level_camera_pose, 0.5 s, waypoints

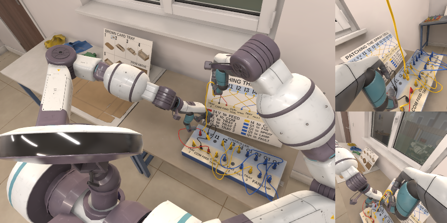R 83 571 536, -24 97 1, 5 0 100, 0, tips 24 46 134, 28 65 136, 9 56 79. L 26 900 601, 11 97 -21, -89 0 -45, 19, tips 24 -31 133, 25 -86 135, 9 -54 92. Base. Camera 1084, -11 78 62, 99 14 0
R521643384476597501505500600000t500500500i500500500m500500500 L507725400511597479411500455019t500500500i500500500m500500500 B500500500

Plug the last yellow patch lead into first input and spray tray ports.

R521643384476597501505501600000t500505497i501494496 L510724395513596476411501455020i500501500
